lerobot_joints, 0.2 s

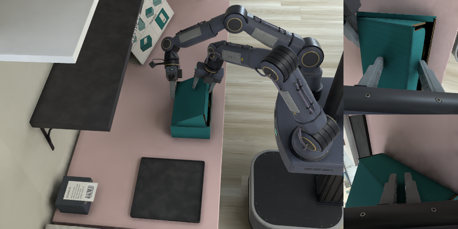R joints 0 65 -10 52 44 78 -25, 625 -61 59, -9 81 -57, 6 -57 -82, 12. L joints -40 41 -3 89 -31 52 -37, 494 -50 132, 30 -1 -95, -95 2 -30, 58. Torso joints 485. Base. Camera 396 1090 1412, 13 -61 -78, -99 -11 -7
{"right_j1.pos": -0.2, "right_j2.pos": 64.9, "right_j3.pos": -10.1, "right_j4.pos": 51.9, "right_j5.pos": 44.1, "right_j6.pos": 78.3, "right_j7.pos": -25.2, "right_grip.pos": 11, "left_j1.pos": -40.3, "left_j2.pos": 41.1, "left_j3.pos": -3.4, "left_j4.pos": 88.6, "left_j5.pos": -30.6, "left_j6.pos": 51.7, "left_j7.pos": -37.1, "left_grip.pos": 53, "t1.pos": 485.1, "forward.pos": 0.0, "left.pos": 0.0, "turn_left.pos": 0.0}

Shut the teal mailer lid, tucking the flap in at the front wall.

{"right_j1.pos": -0.2, "right_j2.pos": 64.9, "right_j3.pos": -10.1, "right_j4.pos": 51.8, "right_j5.pos": 44.1, "right_j6.pos": 78.4, "right_j7.pos": -25.2, "right_grip.pos": 11, "left_j1.pos": -46.0, "left_j2.pos": 40.5, "left_j3.pos": -9.2, "left_j4.pos": 95.5, "left_j5.pos": -36.1, "left_j6.pos": 42.6, "left_j7.pos": -29.6, "left_grip.pos": 52, "t1.pos": 485.2, "forward.pos": 0.0, "left.pos": 0.0, "turn_left.pos": 0.0}
